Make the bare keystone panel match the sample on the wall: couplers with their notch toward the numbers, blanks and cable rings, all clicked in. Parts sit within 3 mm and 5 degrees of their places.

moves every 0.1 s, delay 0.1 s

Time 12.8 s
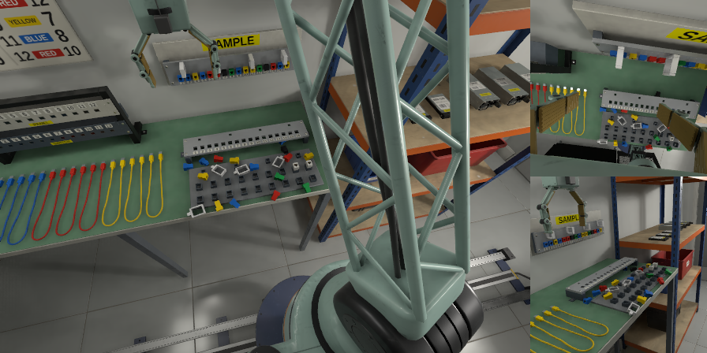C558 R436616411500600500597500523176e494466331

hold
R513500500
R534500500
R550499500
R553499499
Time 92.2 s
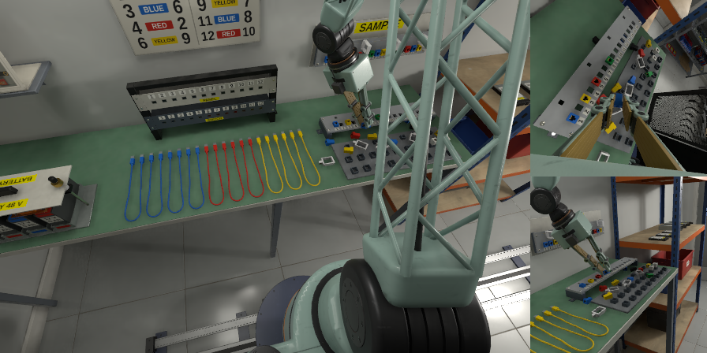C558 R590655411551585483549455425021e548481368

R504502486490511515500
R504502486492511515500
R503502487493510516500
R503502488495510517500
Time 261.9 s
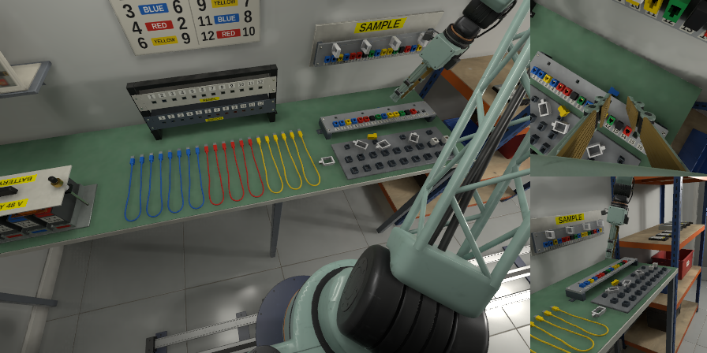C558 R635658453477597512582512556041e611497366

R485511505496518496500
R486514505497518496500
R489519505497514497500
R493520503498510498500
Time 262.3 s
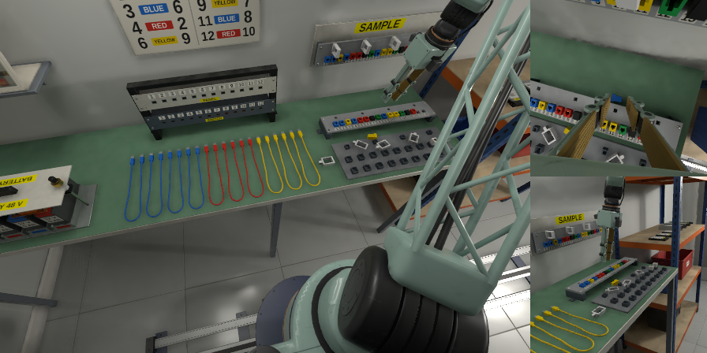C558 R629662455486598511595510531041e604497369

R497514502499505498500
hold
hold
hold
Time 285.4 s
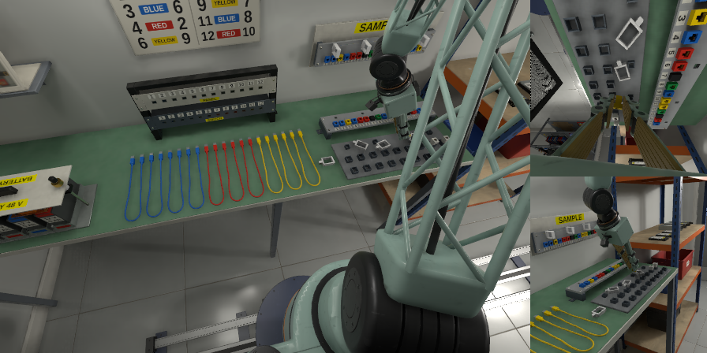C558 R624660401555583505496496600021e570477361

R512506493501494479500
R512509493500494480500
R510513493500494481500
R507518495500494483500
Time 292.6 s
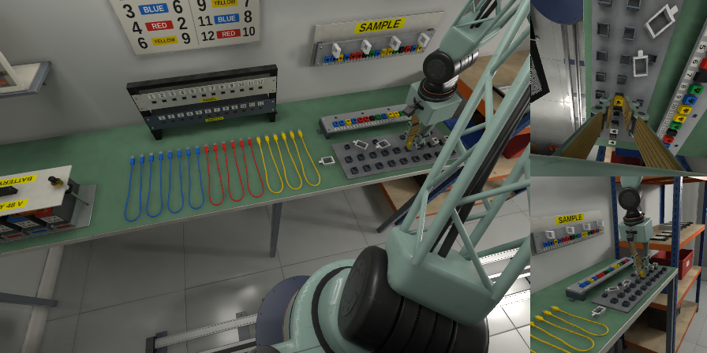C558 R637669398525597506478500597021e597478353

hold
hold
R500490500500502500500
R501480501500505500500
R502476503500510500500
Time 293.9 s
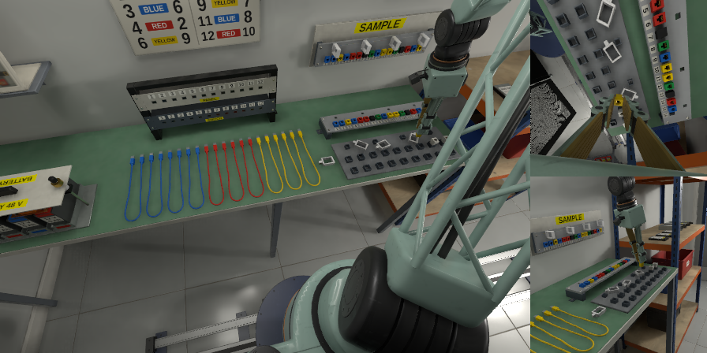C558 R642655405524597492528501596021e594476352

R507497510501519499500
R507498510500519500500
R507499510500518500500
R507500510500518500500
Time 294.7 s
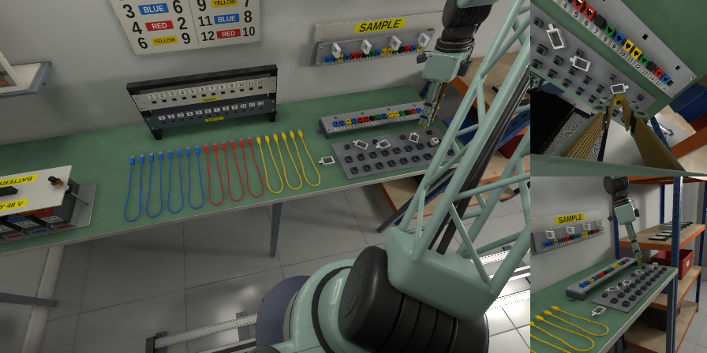C558 R648654414517597480576501565021e599484359

R506499509501519500500
R506499509500519500500
R506499509500518500500
R506499509500518500500
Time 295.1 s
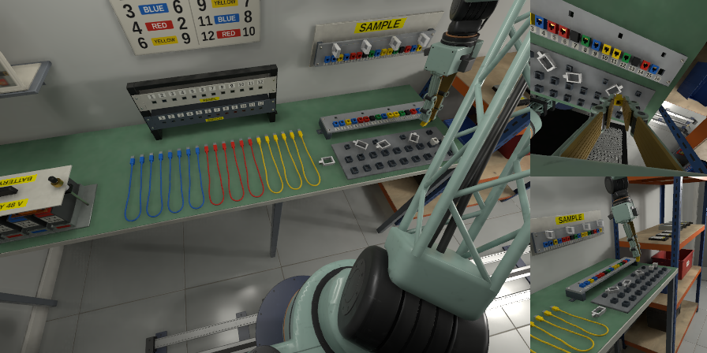C558 R650653418510597476591501541021e603489362

R506499509500519499500
R507499509500519500500
R507499509501518500500
R506499509501519500500
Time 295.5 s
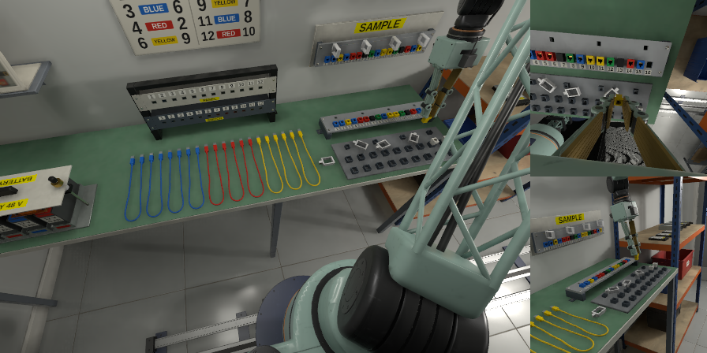C558 R653652422504596474599500514021e608494365

R505499509501519500500
R506499509500518500500
R507499509500518500500
R507499510500519500500
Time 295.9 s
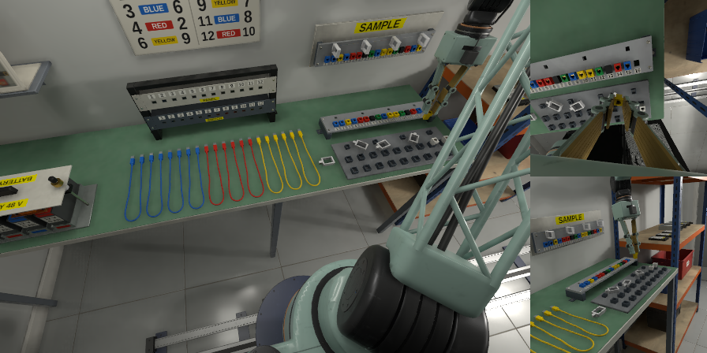C558 R655652426496597474599500486021e612498366

R506499510501519500500
R506499510501519500500
R506499509500519500500
R507499510500519500500
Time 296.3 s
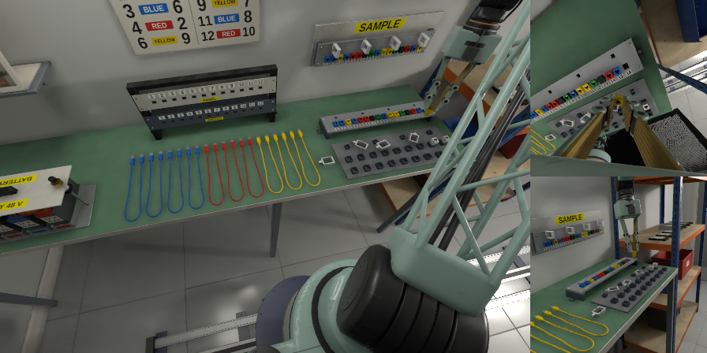C558 R658651430489597476591500458021e617502367

R507499510501518500500
R507499511501518500500
R508500511501519500500
R508501512501519500500
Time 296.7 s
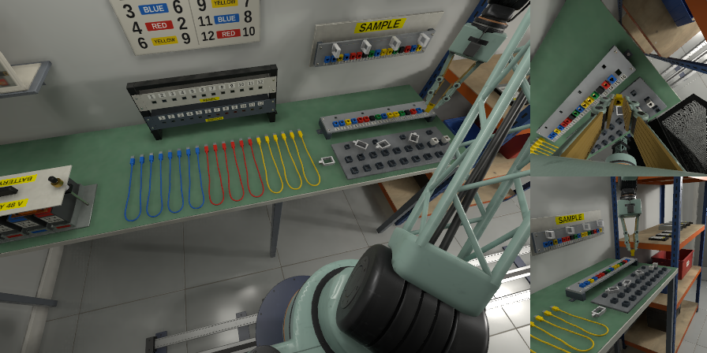C558 R661650435483597480576499435021e621506368

R508501512501519500500
R508502512501519500500
R508504512501519500500
R508508513501519500500
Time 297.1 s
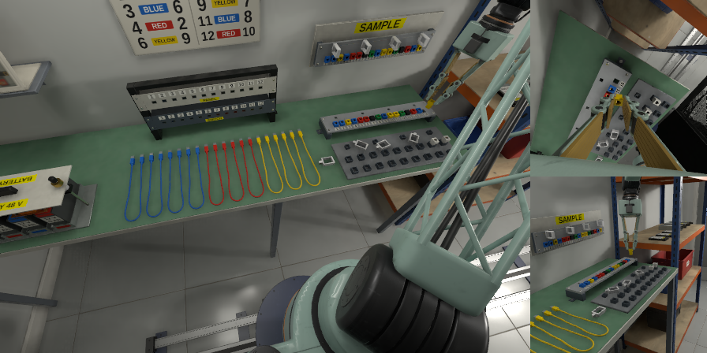C558 R664651440478597485554499416021e625510368

R508512512501518500500
R506516508501516500500
R503517504501513500500
R501512502501508500500
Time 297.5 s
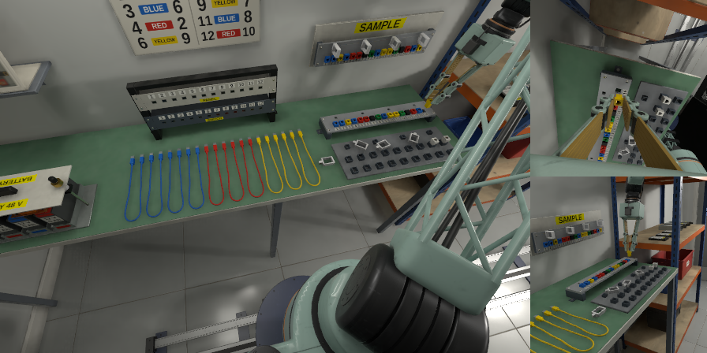C558 R667656445475596491529499404021e630515369

hold
R500499500
hold
R500501500
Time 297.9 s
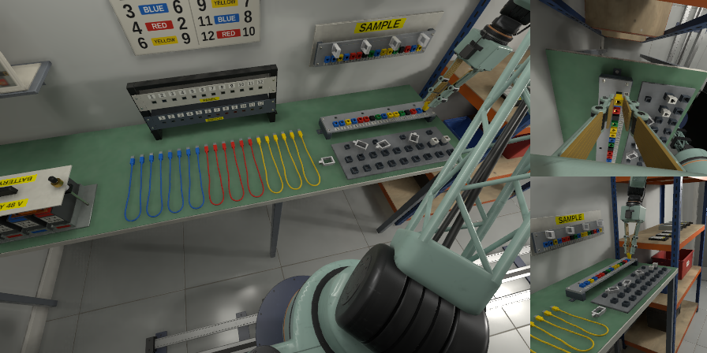C558 R668659445474596494522500403021e631516368

R500503501
R501505501500500499500
R501505501
R500505500
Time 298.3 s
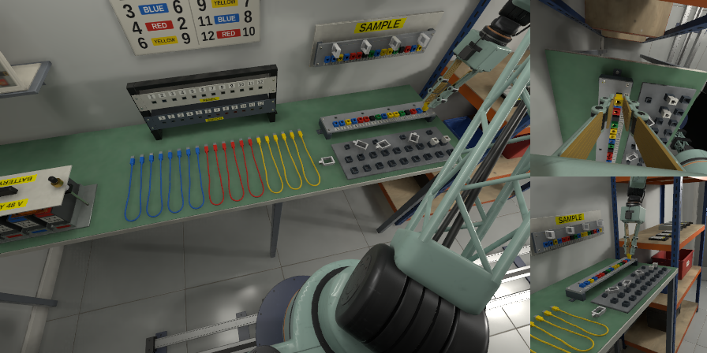C558 R668660446475597494522500403021e631516369

R500508500
R500510500
R500511500
R500510500
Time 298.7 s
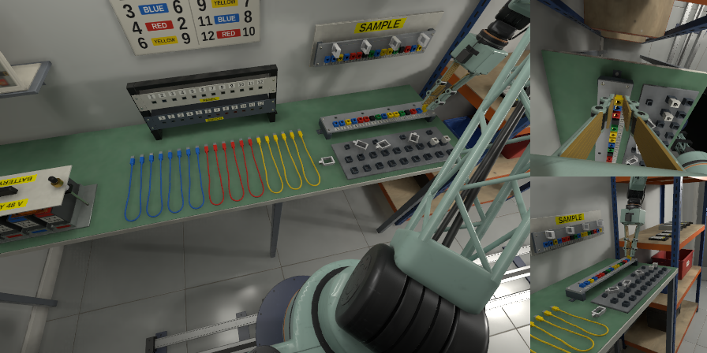C558 R668663446475597494523500403021e631518370

R500507500
hold
hold
R500500500500500500510
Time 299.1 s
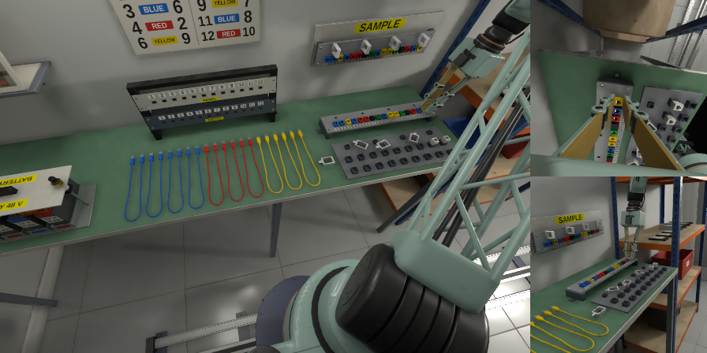C558 R668666446475597494522500403021e632519370

hold
hold
hold
hold
R501495501500504499500
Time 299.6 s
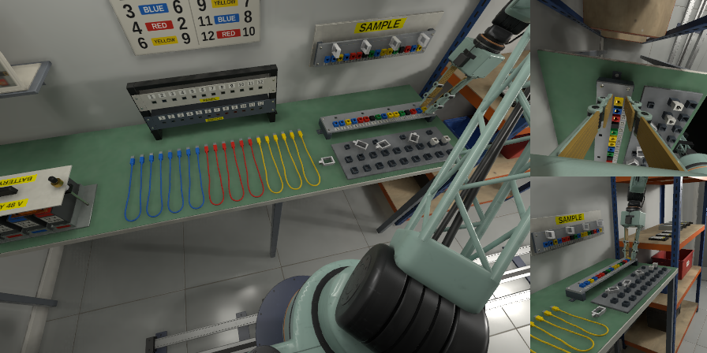C558 R668666446475597494522500403031e632519370

R502491501499509498469
R501490500499513498500
R501494500498516498500
R501495500498518497500
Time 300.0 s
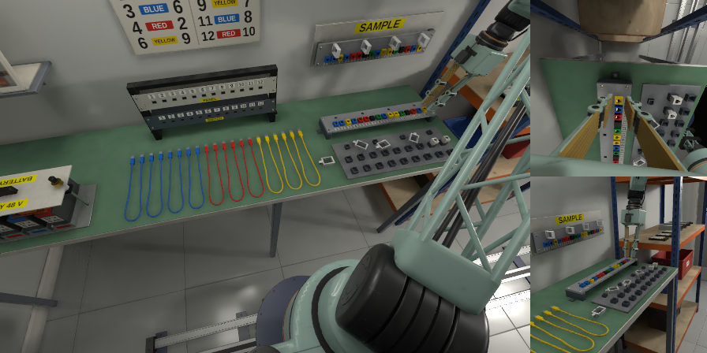C558 R668663446477597496511498401029e631516369

R500496500498518497500
R499497500498518497500
R500497501498518497500
R500496500499518497500
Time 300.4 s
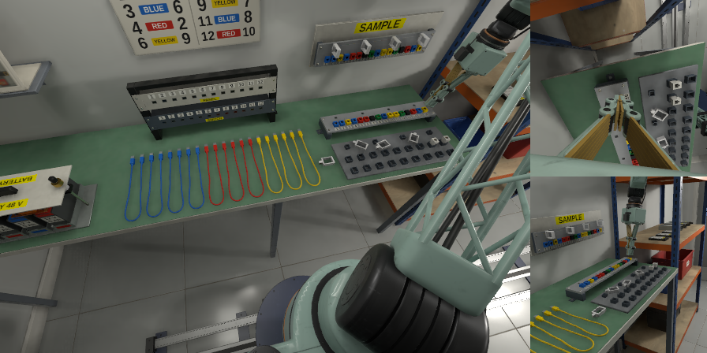C558 R669662446480598499483496401000e629512367

R499496499499518497500
R499497500498518497500
R499498500498518497500
R499497500498517497500
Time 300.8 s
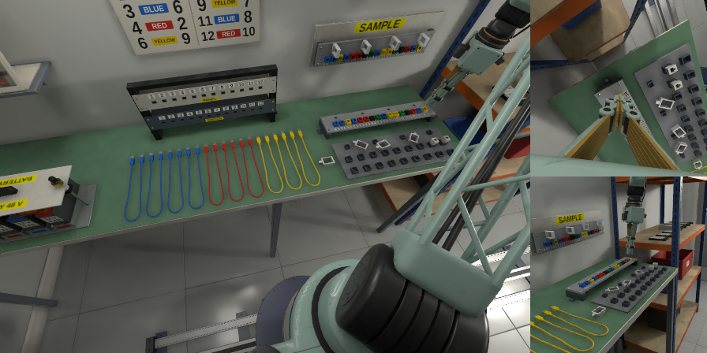C558 R668660446484599502457495410000e627508366

R499496499498517497500
R498498500498518497500
R498498500498518497500
R498498500498518497500
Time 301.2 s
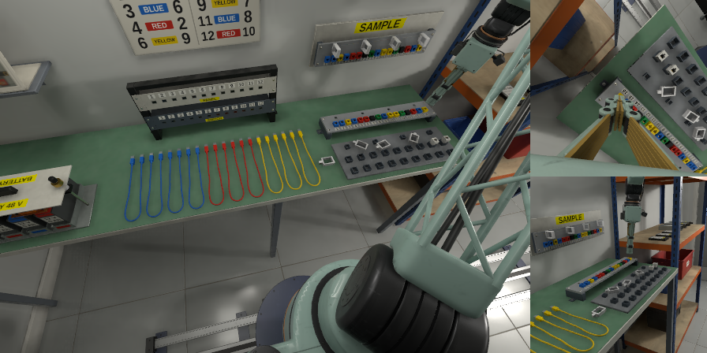C558 R668659446489599503434495425000e624505365

R497499499498518497500
R498500499498518497500
R498500499498518497500
R498503500498518497500
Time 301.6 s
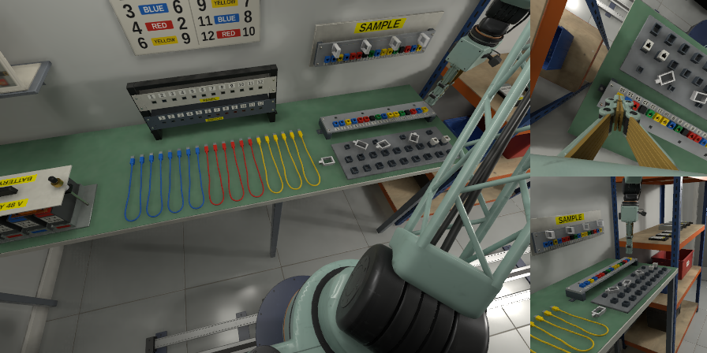C558 R667658445494600502416496446000e621502365

R499504500498517497500
R500506500498516497500
R500507500498514497500
R499505500499508498500
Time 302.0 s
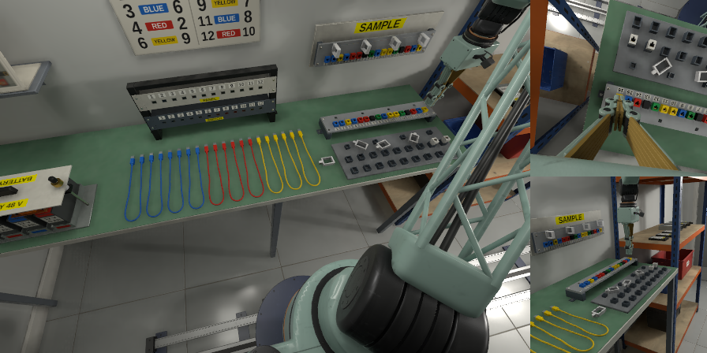C558 R666660445499600501405499470000e619502366

R500501500500503499500
hold
hold
R500506500
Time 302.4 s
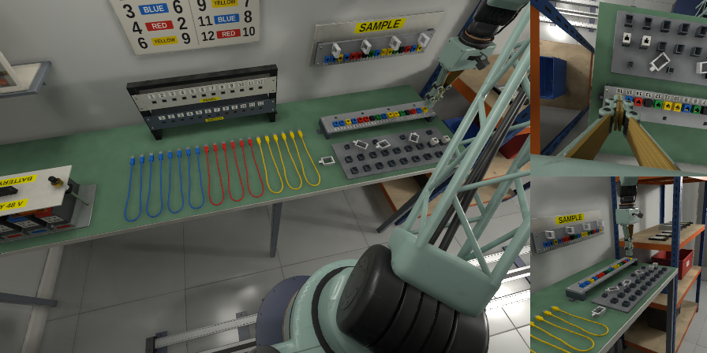C558 R666661445500600500403500478000e618503367

R500511499
R500513500
R500511500
R499511500
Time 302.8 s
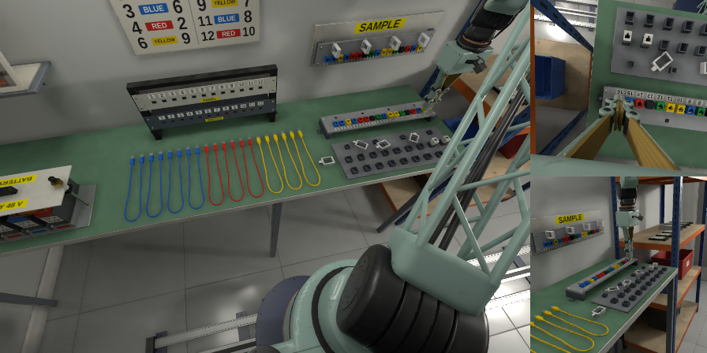C558 R666665445500600500403500477000e619505368

R499515500
R500520500500499501500
R500523500
hold
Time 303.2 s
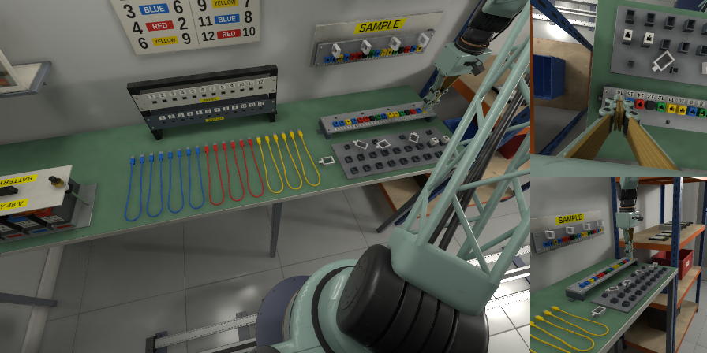C558 R667666446500600500403500477000e619505369

R499521500
R499506500
R497492500
R487491497
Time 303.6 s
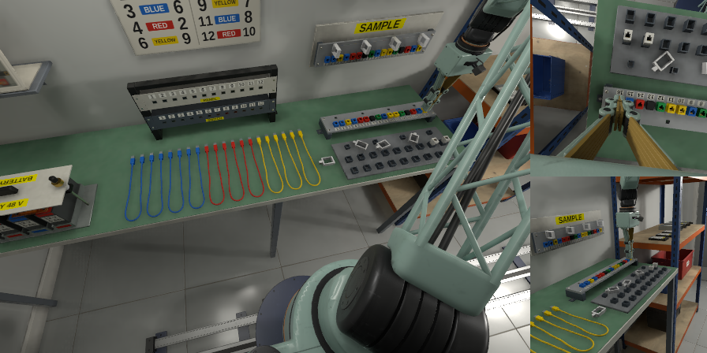C558 R666665445500600500403500477000e619505368

R478497495
R483507496
R494511499
R500511500
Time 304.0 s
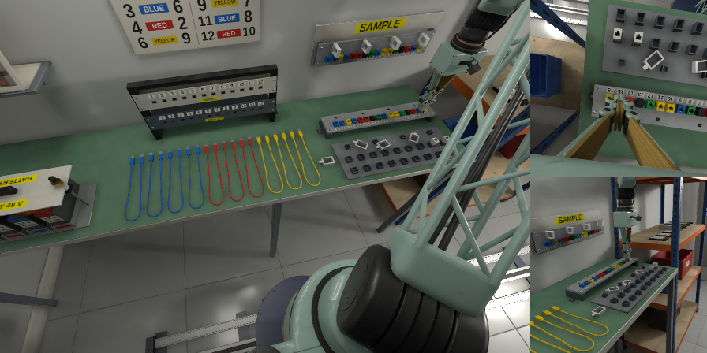C558 R660665443500600500403500477000e615501367

R500514500
R500518500
R500522500
R500523500
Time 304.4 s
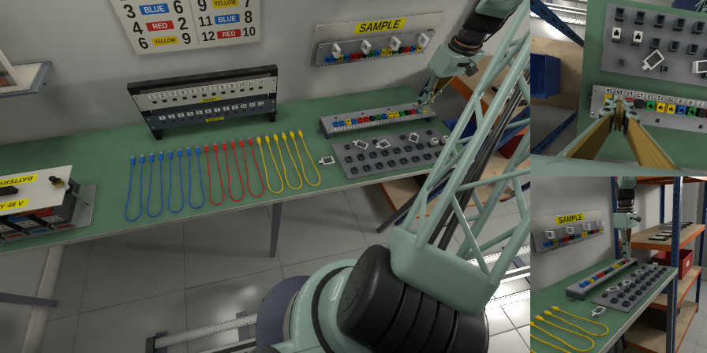C558 R660666444500600501403500477000e616502369

R500520500
R500506500
R498492500
R488491497
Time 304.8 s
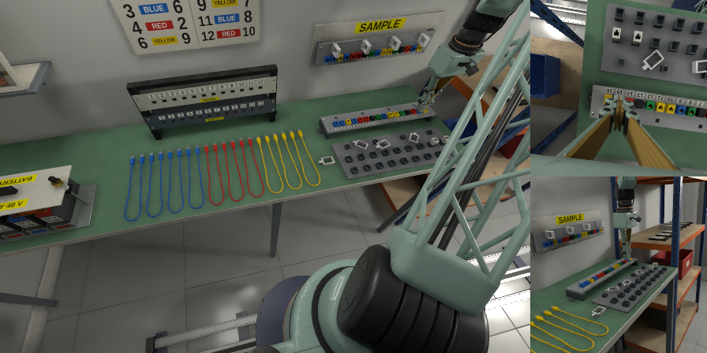C558 R660665443500600500403500477000e615502368

R479497495
R483507497
R494510499
R500511499
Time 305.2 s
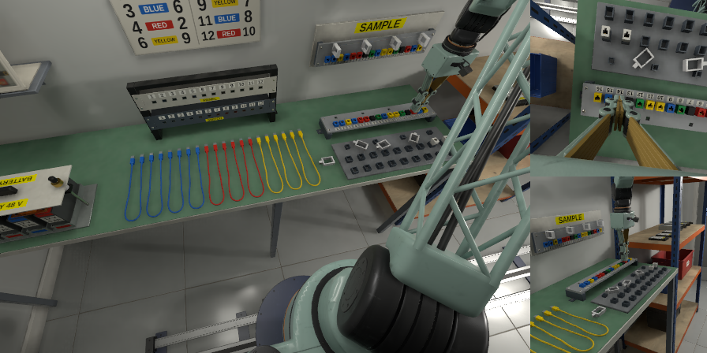C558 R653665442500600500403500477000e612499367

R501515500
R501519500
R501522500
R501523500
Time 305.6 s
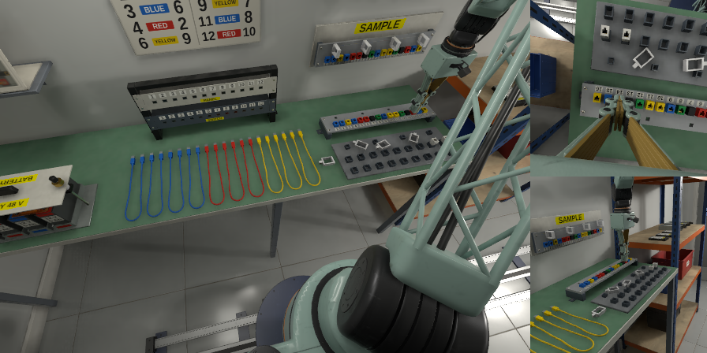C558 R654666443500600500403500477000e612500368

R501520500
R501505500
R499492499
R488491497
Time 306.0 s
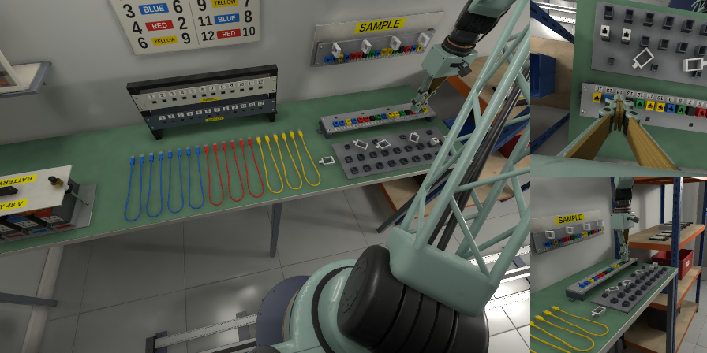C558 R653665442500600500403500477000e612499367

R478497495
R483508497
R494511499
R500511499
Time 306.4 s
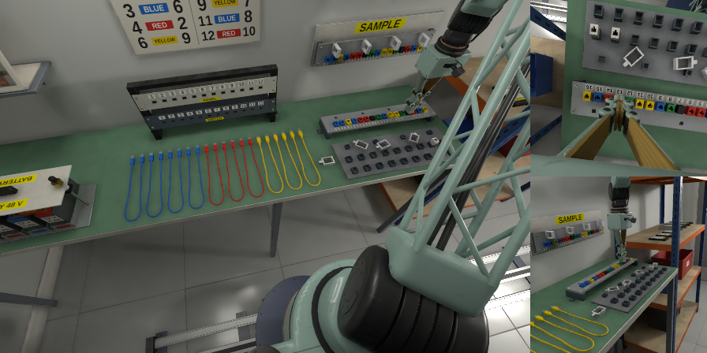C558 R647665441500600500403500477000e608496367

R501514499
R501518499
R501522499
hold
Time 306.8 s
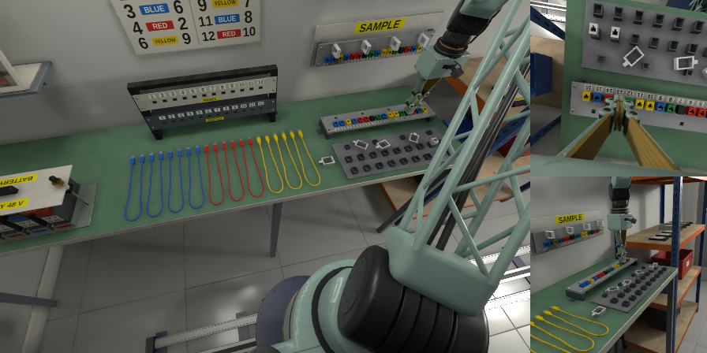C558 R647666441500600501403500477000e609497368

R501520499
R501505499
R501491499
R501488499
R500491500
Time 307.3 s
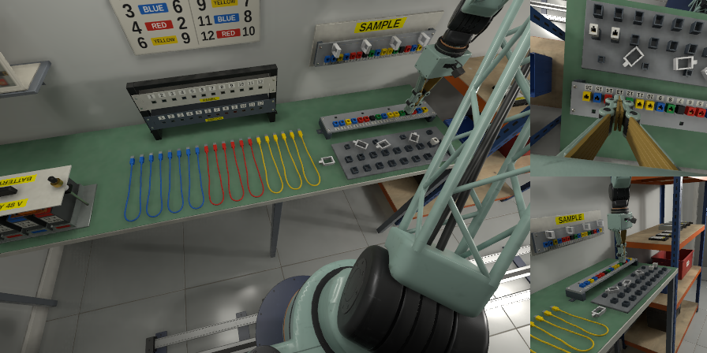C558 R647664440500600500403500477000e608496366

hold
hold
R488502498500501500500
R478506496
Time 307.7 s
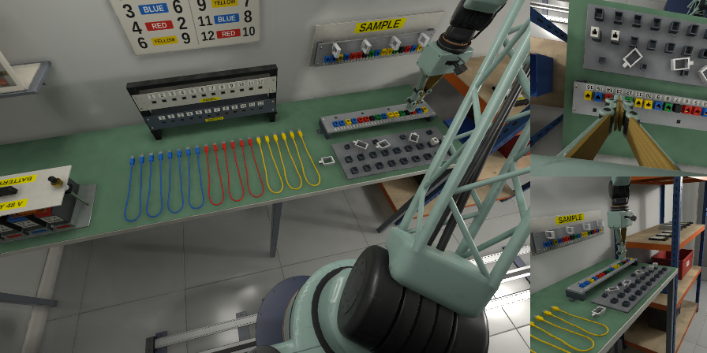C558 R647662440500600500403500477000e608495366

R482508496
R494509499
R500512500
R500514500
